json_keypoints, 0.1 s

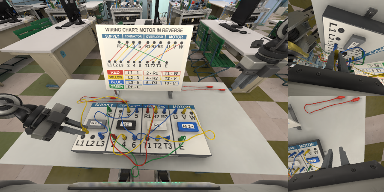R 412 -400 215, 0 0 -100, 0 -100 0, 21. L 256 239 124, -4 -69 -72, 100 -2 -4, 12. Base. Head 0 50. Camera 117 0 497, 64 0 -77, 0 -100 0
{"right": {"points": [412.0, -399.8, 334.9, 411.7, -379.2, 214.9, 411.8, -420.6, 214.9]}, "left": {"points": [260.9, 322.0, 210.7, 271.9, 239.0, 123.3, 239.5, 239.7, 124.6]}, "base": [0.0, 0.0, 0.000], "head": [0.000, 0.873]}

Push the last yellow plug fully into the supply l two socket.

{"right": {"points": [412.3, -399.7, 335.2, 412.0, -379.2, 215.2, 412.1, -420.6, 215.2]}, "left": {"points": [255.5, 322.2, 186.7, 262.5, 236.3, 102.6, 242.5, 236.9, 102.7]}, "base": [0.2, 0.0, 0.000], "head": [-0.003, 0.872]}
